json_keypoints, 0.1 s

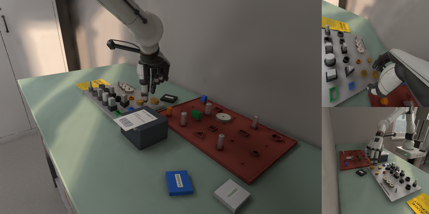R 702 276 75, 0 0 -100, 74 67 0, 63, tips 21 24 176, 34 108 178, 9 109 178, -14 57 94, -31 55 85. Base. Camera 278 -319 394, 57 68 -46, 78 -63 3
{"arm": {"points": [702.9, 275.5, 195.0, 671.7, 248.3, 75.0, 733.3, 304.0, 75.0], "thumb": [21.0, 24.2, 176.0], "index": [33.6, 108.5, 177.8], "middle": [8.9, 108.6, 177.5], "ring": [-13.8, 57.5, 94.2], "little": [-30.6, 55.1, 84.8]}, "base": [0.0, 0.0, 0.000]}

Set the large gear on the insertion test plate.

{"arm": {"points": [728.0, 241.3, 201.7, 694.3, 217.5, 81.8, 760.9, 266.1, 81.7], "thumb": [21.0, 24.3, 176.0], "index": [33.8, 108.9, 177.8], "little": [-30.3, 55.1, 84.9]}, "base": [0.0, 0.1, 0.000]}
